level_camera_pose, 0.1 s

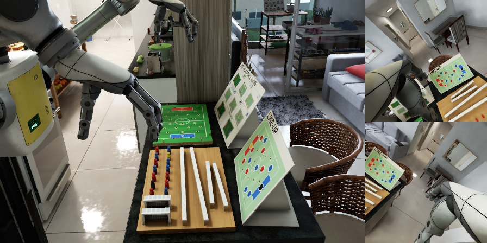R -122 247 468, 0 100 0, 100 0 0, 104, tips 9 -10 133, 25 112 135, 7 113 135, -11 113 131. L -36 202 978, 1 100 1, -100 1 0, 90, tips 10 2 134, 25 -102 138, 6 -106 135, -11 -44 71. Base. Camera 730, -2 45 89, 100 5 0
R470562367500600500600500500104t500500500i500500500m500500500r500500500 L491551494501600501400501500090t500500500i500500500m500500500r500500500 B500500500

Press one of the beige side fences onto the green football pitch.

L491564492502600500400502500076t502491499i500501498m500510500
